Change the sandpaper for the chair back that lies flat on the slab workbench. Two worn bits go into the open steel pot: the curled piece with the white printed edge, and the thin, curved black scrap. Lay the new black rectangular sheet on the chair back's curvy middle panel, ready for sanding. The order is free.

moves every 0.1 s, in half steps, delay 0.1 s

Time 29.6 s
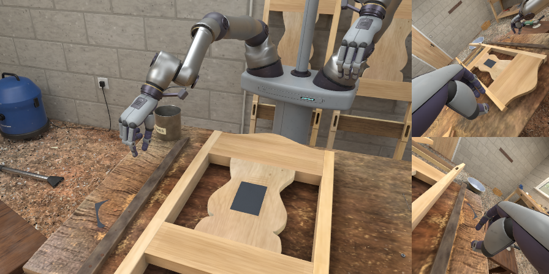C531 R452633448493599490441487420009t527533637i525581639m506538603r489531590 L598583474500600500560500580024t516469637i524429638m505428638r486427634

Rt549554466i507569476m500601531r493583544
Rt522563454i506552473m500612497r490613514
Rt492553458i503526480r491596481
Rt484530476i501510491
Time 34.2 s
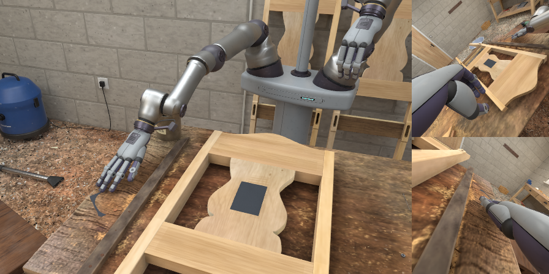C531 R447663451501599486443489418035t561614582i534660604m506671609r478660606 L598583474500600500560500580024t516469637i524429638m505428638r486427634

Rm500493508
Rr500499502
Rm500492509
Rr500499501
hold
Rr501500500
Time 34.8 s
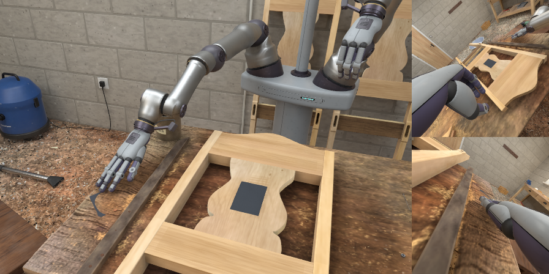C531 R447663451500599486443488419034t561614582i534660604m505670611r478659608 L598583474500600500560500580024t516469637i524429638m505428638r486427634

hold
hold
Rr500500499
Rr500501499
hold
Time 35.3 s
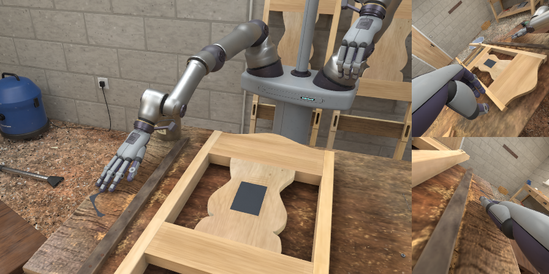C531 R447663451500599486443488419034t561614582i534660604m506670610r478660606 L598583474500600500560500580024t516469637i524429638m506428638r486427634

hold
hold
Rr500501499
Rr500499500
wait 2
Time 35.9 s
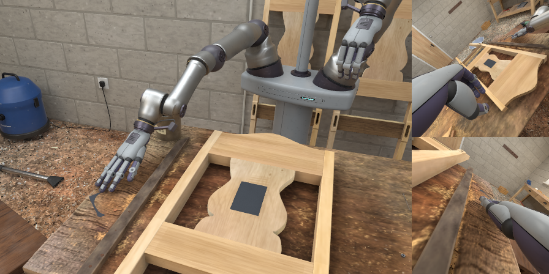C531 R447663451500599486443489419034t561614582i534660604m506670610r478661606 L598583474500600500560500580024t516469637i524429638m505428638r486427634

R509508513509500493500m500492509
R513500528511498491500r500501500
R515492546518496486500
R518480571524492481500
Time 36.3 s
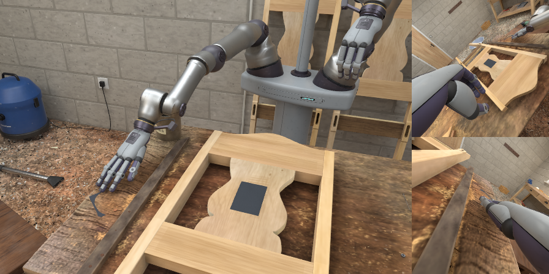C531 R447663452502599488444491418035t561614582i534660604m505671609r478661606 L598583474500600500560500580024t516469637i524429638m506428638r486427634

R521478581529488477500
R520472591531488475500m500491511r500501499
R520472589531488473500
R516468590533488474500m500492509
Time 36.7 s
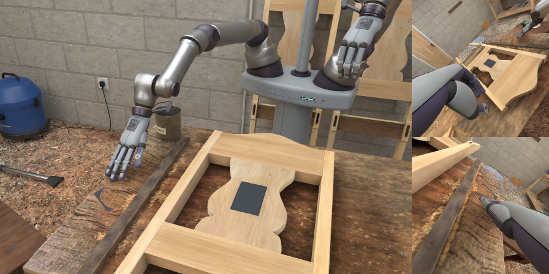C531 R451656470516599507452514414035t561614582i534660604m505671610r478661606 L598583474500600500560500580024t516469637i524429638m505428638r486427634

R512470586533488474500
R511474582529488475500
R509476578523486478500
R505478579520486480500
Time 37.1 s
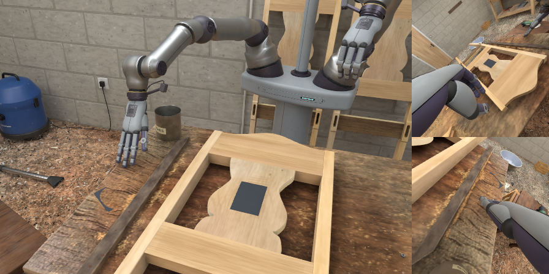C531 R453648487529592526464535414033t561614582i534660604m506668614r478661605 L598583474500600500560500580024t516469637i524429638m506428638r486427634

R501476579518488480500m500496504
R497474576516486480500m500498502
R496474570514486482500m500497502
R495476560512490485500m500502497
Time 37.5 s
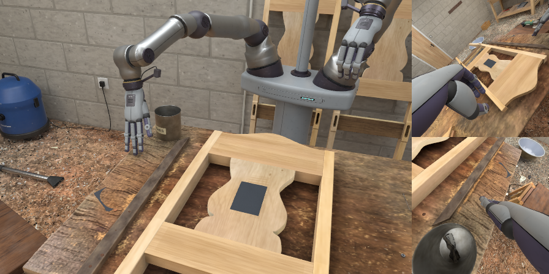C531 R453644501536586537477547415032t561614582i534660604m505665618r478661605 L598583474500600500560500580024t516469637i524429638m505428638r486427634

R497480544509492489500m500505494
R497490522m500506493
R499498508
hold
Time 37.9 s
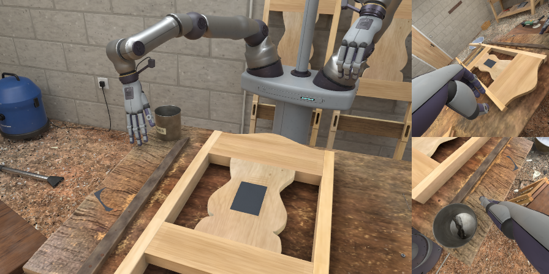C531 R452640511540580545487553416033t561614582i534660604m505668613r478661605 L598583474500600500560500580024t516469637i524429638m505428638r486427634

hold
R500500484498504504500
R500502466491508509500
R499504443484512514500
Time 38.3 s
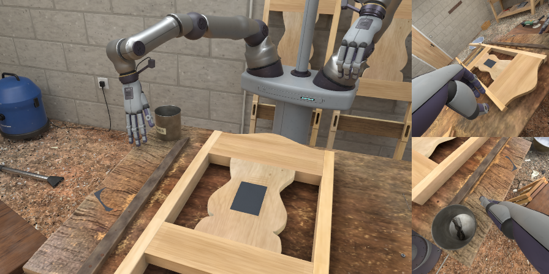C531 R452640507539582541483551416034t561614582i534660604m505670611r478661605 L598583474500600500560500580024t516469637i524429638m505428638r486427634

R496504427480518518500
R496510415480520520500
R494512411477520522500
R496518411477520522500
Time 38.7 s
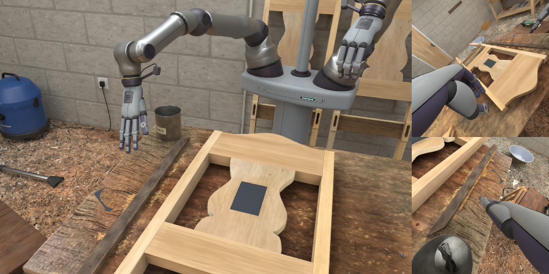C531 R451642492533591526467537413034t561614582i534660604m505670611r478661605 L598583474500600500560500580024t516469637i524429638m506428638r486427634

R496522413477520524500
R496530415479518528500
R495534419481518528500
R493536419481518528500
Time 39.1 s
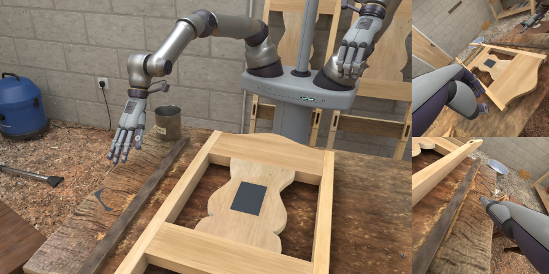C531 R450647473518598508450516415034t561614582i534660604m506670611r478662605 L598583474500600500560500580024t516469637i524429638m505428638r486427634

R491538420481518528500
R493538419483518526500
R495538423483516524500
R493534439486510518500
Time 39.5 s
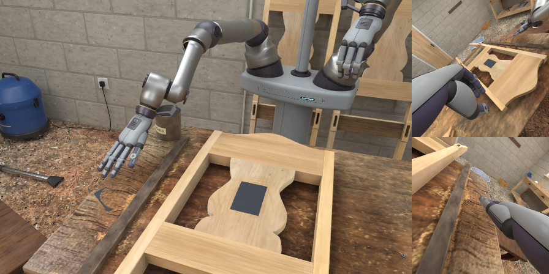C531 R448655456500600495438496422034t561614582i534660604m506670611r478662605 L598583474500600500560500580024t516469637i524429638m506428638r486427634

R493532459488506513500
R491534475493504509500
R490538485495502505500
R493534491
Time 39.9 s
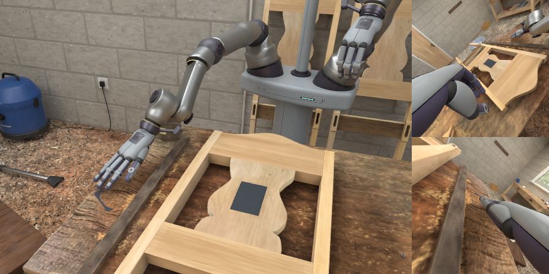C531 R446663448491599488435485426034t561614582i534660604m506670611r478662605 L598583474500600500560500580024t516469637i524429638m506428638r486427634

R496526498498498502500
R500518500
hold
Rm500496505
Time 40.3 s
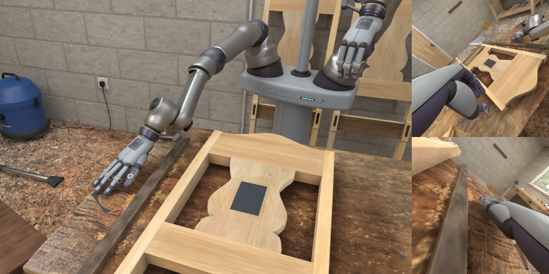C531 R445666447489598485436482426036t561614582i534660604m506673607r478662605 L598583474500600500560500580024t516469637i524429638m505428638r486427634

Rm500496506
R505506507m500495507
R508500515507500493500m500494507
R513494528511500489500
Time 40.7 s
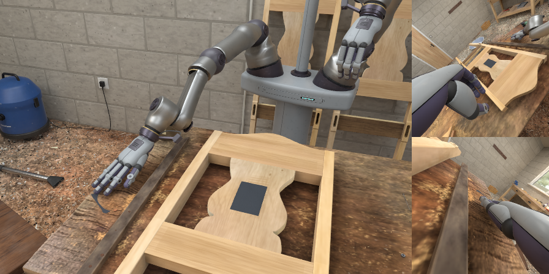C531 R445666447490599486436483425036t561614582i534660604m505673607r478662605 L598583474500600500560500580024t516469637i524429638m506428638r486427634

R517492540516500486500m500493508
R519490548518500484500m500493509
R521486559520500480500m500492510
R524482571525498477500m500491511
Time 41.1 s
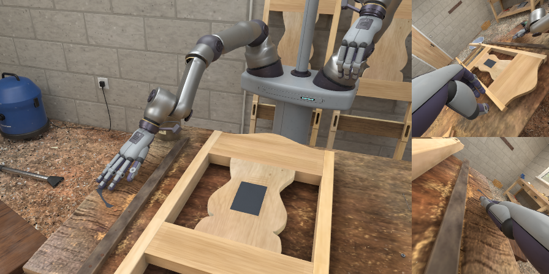C531 R448662454497600494435494424036t561614582i534660604m506673607r478662605 L598583474500600500560500580024t516469637i524429638m506428638r486427634

R525478581529496473500m500490511
R528476588532496471500m500490512
R528474590532496469500m500489512
R526474590530496471500m500489513
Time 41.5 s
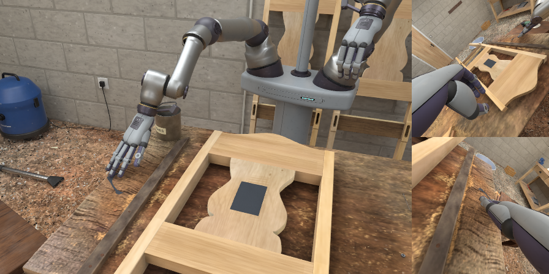C531 R452655470512599511438516423036t561614582i534660604m505673607r478662605 L598583474500600500560500580024t516469637i524429638m506428638r486427634

R522476587527494473500m500488513
R518476587527494473500m500489512
R514476584527496473500
R513476580525496475500
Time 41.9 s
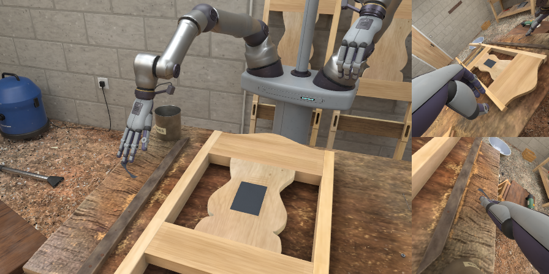C531 R456647489528592528447539425033t561614582i534660604m505668613r478662605 L598583474500600500560500580024t516469637i524429638m505428638r486427634

R510478566521496478500m500493507
R508482551518496482500
R506488533514498487500m500495504
Rm500498502
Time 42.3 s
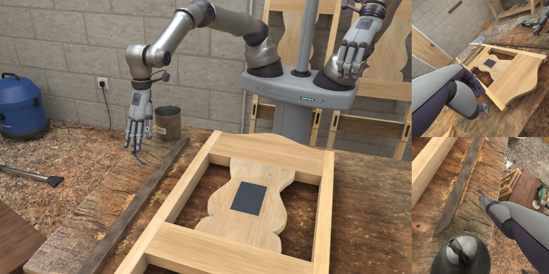C531 R457643499536586537453551428031t561614582i534660604m505663618r478662605 L598583474500600500560500580024t516469637i524429638m506428638r486427634

Rm500500501
Rm500498501
R500498500500500500500m500503497
R498484498500496498500m500505495
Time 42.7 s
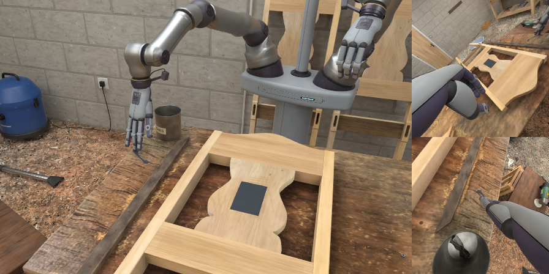C531 R457643500537585538454552428030t561614582i534660604m505662619r478662605 L598583474500600500560500580024t516469637i524429638m505428638r486427634

R496468498498492498500m500506494
R489470489490486503500m500504495
R482480482481478506500m500503496
R478492477477472507500
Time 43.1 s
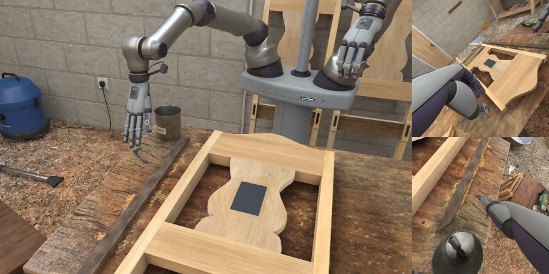C531 R455637498533587536459548422034t561614582i534660604m506669612r478662605 L598583474500600500560500580024t516469637i524429638m505428638r486427634

R476498477477472509500
R475500477477472511500
R476502477479474512500
R477502475478474516500
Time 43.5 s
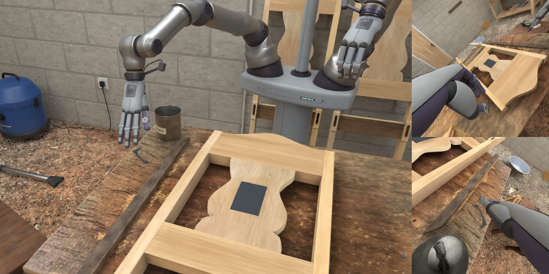C531 R449637492517595525477529407034t561614582i534660604m505670611r478662605 L598583474500600500560500580024t516469637i524429638m506428638r486427634

R477502475480474518500
R476502477480474518500
R475504477480474520500
R476502477482476520500
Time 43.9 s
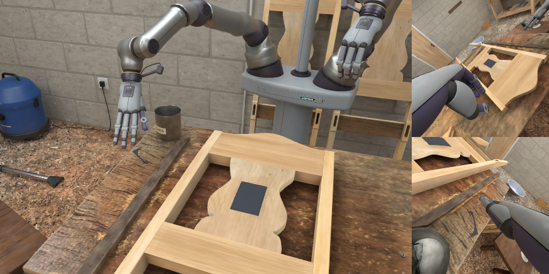C531 R443638486500599512493512401034t561614582i534660604m505670611r478662605 L598583474500600500560500580024t516469637i524429638m506428638r486427634

R476502477484478520500
R482502480486482518500
R487502486490488515500
R493500493495494507500
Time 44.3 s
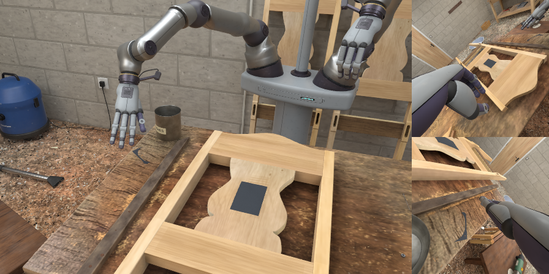C531 R439638482487599501505502400034t561614582i534660604m506670611r478662605 L598583474500600500560500580024t516469637i524429638m505428638r486427634

hold
hold
hold
Rt502499500i499497503m500499501
Rt519482510i499489512m500482516r501493508
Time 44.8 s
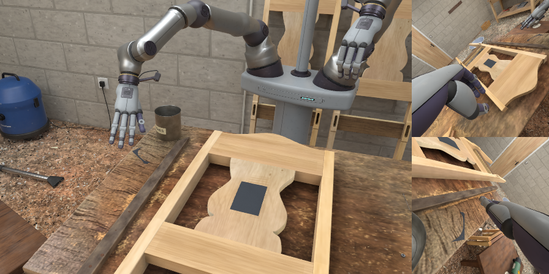C531 R438638481485599500506501400034t561614582i534660604m506670611r478662605 L598583474500600500560500580024t516469637i524429638m505428638r486427634

Rt524451531i497479520m500431531r504461527
Rt503421547i496464527m500393511r509401520
Rt457404545i497472519m500393470r510389485
Rt435419525i497477512r507418462
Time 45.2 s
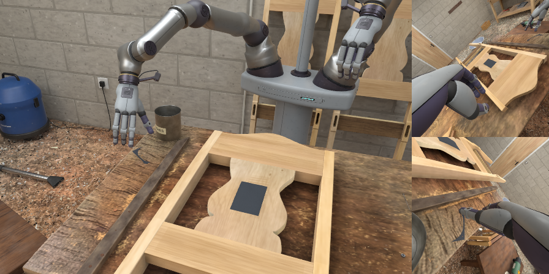C531 R438638481485599500506501400035t580553622i530630630m506580637r485589635 L598583474500600500560500580024t516469637i524429638m505428638r486427634

Rt449454506
Rt475478497m500494489r501491486
Rt491492498r500495490
R503508506502502500500t496503500i499495501r500497491
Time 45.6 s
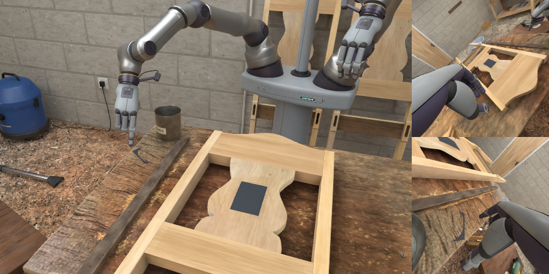C531 R438638481485599500506501400070t518489636i528614637m505537599r489533594 L598583474500600500560500580024t516469637i524429638m506428638r486427634

R508526519504504502500t498504501i499490501r500498494
R511538525504506502500t499507500i499494500
R513542528504506502500t500505500i500496500
R510536521t500503500r500500499
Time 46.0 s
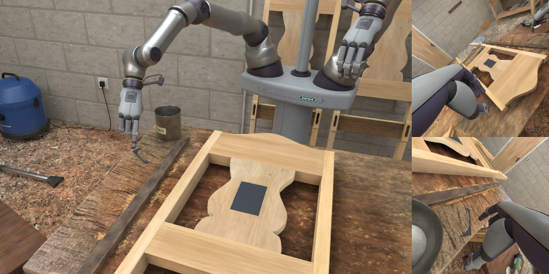C531 R440645486484599503502504400058t517496637i528606638m505537598r489531589 L598583474500600500560500580024t516469637i524429638m506428638r486427634

R505532513502502500500t500508501i499491501m500499497r500499497
R502528504t500502500i500498500m500499500r500500499
R500524500t500507501i500494501m500499498r500499498
R500518500t500497499i500504499m500500502r500500502
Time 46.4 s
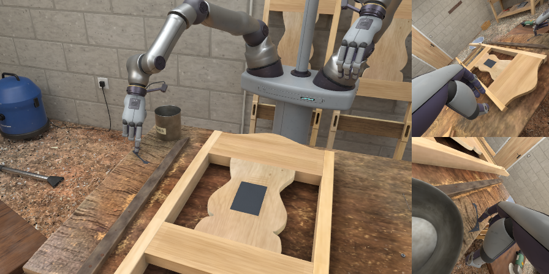C531 R441651488484599504501505400051t517501637i527601639m505536597r489530587 L598583474500600500560500580024t516469637i524429638m505428638r486427634

R500510500m500501501
hold
Rt500498500i500505499
R500506500i500505499
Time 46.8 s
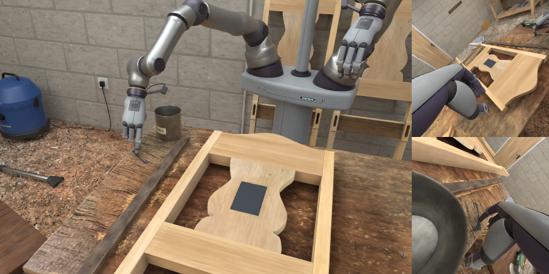C531 R441652488484599503501504400055t516498637i527602638m505537598r489530588 L598583474500600500560500580024t516469637i524429638m506428638r486427634

R498504504i500505499
R492504513
R486502520i500503500
R481500528
R481500528
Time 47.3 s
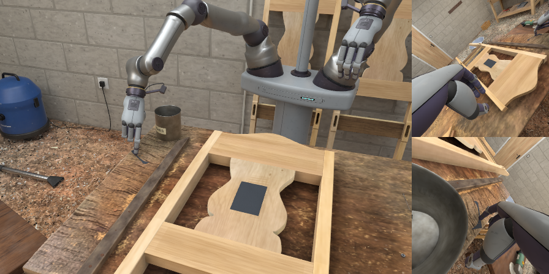C531 R439652490484599504502504400058t516498637i528608637m506537598r489530588 L598583474500600500560500580024t516469637i524429638m506428638r486427634

R485500522i500498501
R490500513i500497501
Ri500496501
hold
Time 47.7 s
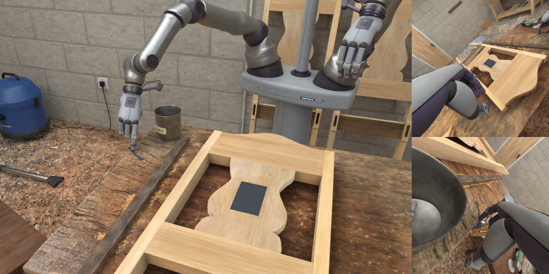C531 R436652495484599504502504400058t516498637i528607638m505537598r489530588 L598583474500600500560500580024t516469637i524429638m506428638r486427634

R500502502i500497501
Ri500497501
R500498500
R500496500i500496500
R500498500496500500500t500505500
R498502500488500497500
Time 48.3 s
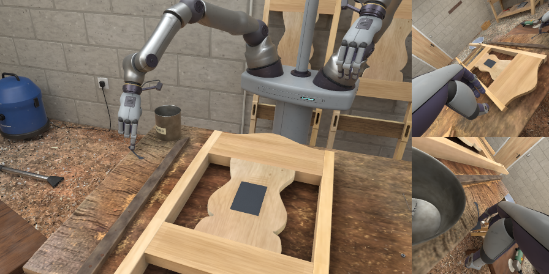C531 R436651495484599504501504400056t516498637i527603639m506537598r489530588 L598583474500600500560500580024t516469637i524429638m506428638r486427634

R496508500483500494500i500497500
R496510500479498491500t500504500
R496508500477498491500t500504500i500497500
R496508498479500493500t500504500i500497500
